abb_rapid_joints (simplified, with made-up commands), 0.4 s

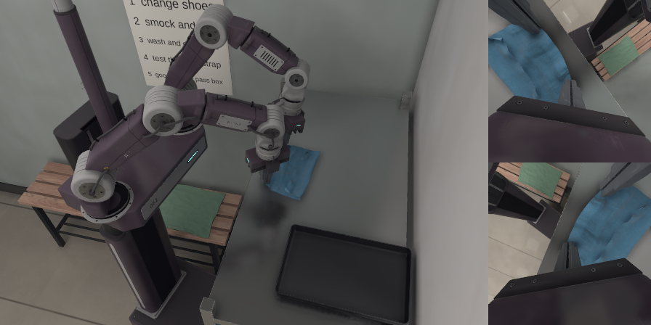R joints -33 42 71 11 70 -111, 409 96 16, -15 12 -98, 64 77 0, 2. L joints 13 26 101 7 63 -145, 396 234 16, -12 -14 -98, -78 62 1, 2. Torso joints 935. Camera 791 -624 946, -37 59 -72, 88 47 -6
T_ROB_R: MoveAbsJ [-33.0,42.0,71.2,11.0,70.4,-111.2], v10, fine, tool0;
T_ROB_R: g_MoveTo 1.8;
T_ROB_L: MoveAbsJ [12.8,25.6,100.5,7.3,62.8,-145.0], v10, fine, tool0;
T_ROB_L: g_MoveTo 1.8;
Set_torso [934.6];

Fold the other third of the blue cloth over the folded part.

T_ROB_R: MoveAbsJ [-32.1,40.3,67.8,11.5,73.1,-97.8], v80, fine, tool0;
T_ROB_R: g_MoveTo 0.0;
T_ROB_L: MoveAbsJ [13.7,23.7,96.6,9.1,67.1,-132.5], v80, fine, tool0;
T_ROB_L: g_MoveTo 4.9;
